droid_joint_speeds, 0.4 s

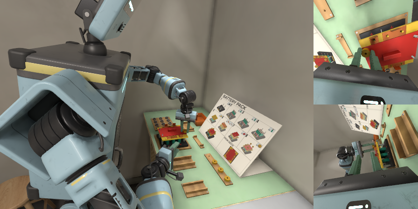R joints 49 31 -98 115 -67 -41 13, 326 70 131, 60 80 0, 0 0 -100, 28. L joints 85 54 -94 109 -105 77 -57, 416 269 98, 0 0 -100, -92 40 0, 24. Torso joints 502. Base. Camera 183 -563 633, 7 91 -40, 100 -8 0

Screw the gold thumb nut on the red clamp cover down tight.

[0.00, 0.00, 0.00, 0.00, 0.00, 0.00, 0.00, 0.74, 0.13, -0.01, -0.16, 0.00, 0.04, -0.08, -2.02, 0.87, 0.000, 0.000, 0.000, 0.000]
